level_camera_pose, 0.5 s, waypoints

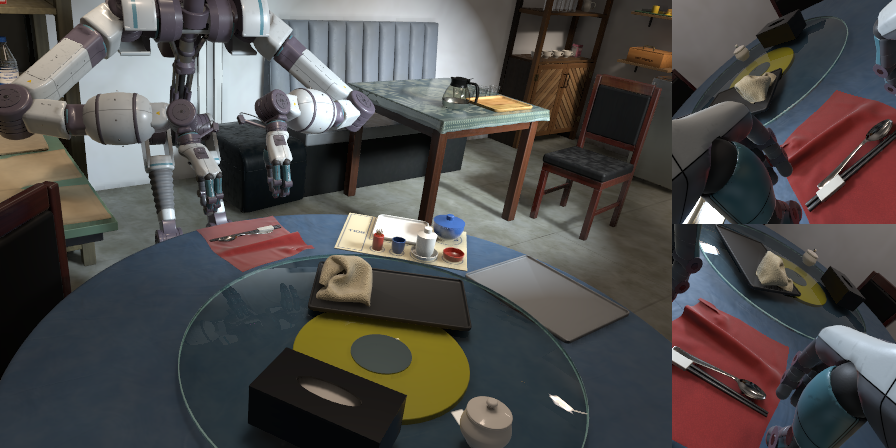R -301 691 1514, 2 100 -3, 58 -3 -82, 34, tips 22 31 153, 29 85 154, 6 86 154. L -119 672 1616, 1 100 -4, -41 4 91, 30, tips 22 -32 153, 30 -83 154, 6 -83 154. Base. Camera 794, 4 43 90, 100 -9 0
R425673628502600497558497418034t500500500i500500500m500500500 L470668654501600496459504591030t500500500i500500500m500500500 B500500500

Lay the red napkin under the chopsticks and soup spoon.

R426688632503600496561495421036t500499501i500501500 L466687659502600495453506588031t500501500m500499500
